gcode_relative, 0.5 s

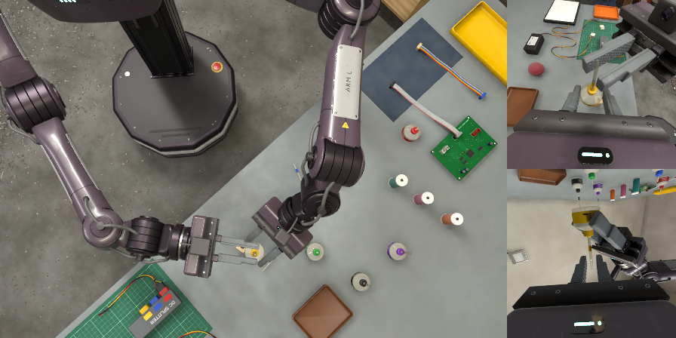R 649 276 207, 23 97 0, -97 23 0, 18. L 650 283 140, 47 -59 -65, -78 -62 0, 40. Camera 607 281 994, -15 1 -99, 8 100 0

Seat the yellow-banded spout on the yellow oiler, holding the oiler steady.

T1 G91 G1 X-0.1 Y0.2 Z0.1
T2 G91 G1 X-20.2 Y59.8 Z-9.4 A0.0 B0.0 C1.4 S1.4
